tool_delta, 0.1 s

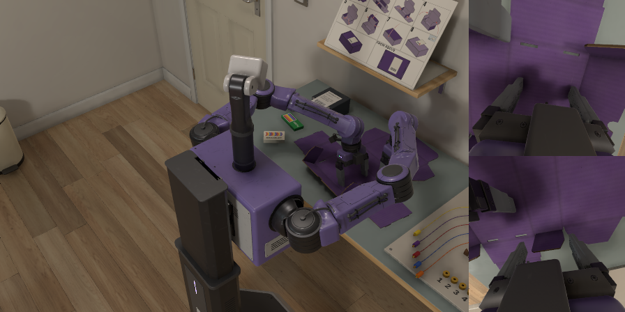R 494 1284 1362, 0 100 0, 88 1 47, 86. L 357 1328 1384, 10 98 -19, -89 0 -46, 93. Base. Camera 2125, -4 65 75, 100 6 0

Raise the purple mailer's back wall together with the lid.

R500494515499500500500 L497499511500500499501 B500500500
